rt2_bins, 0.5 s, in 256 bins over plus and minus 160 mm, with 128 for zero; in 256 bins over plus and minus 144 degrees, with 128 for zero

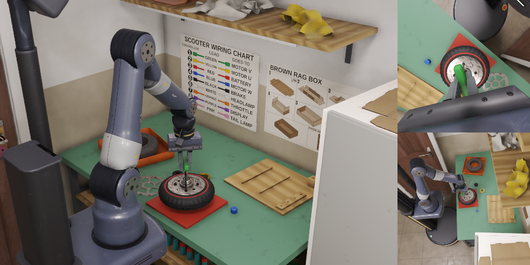R 394 79 180, 0 0 -100, -81 58 0, 15. Base. Camera -595 -1011 1060, 62 64 -45, 72 -70 -1

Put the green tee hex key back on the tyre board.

0 128 127 136 128 128 129 255 128 128 128
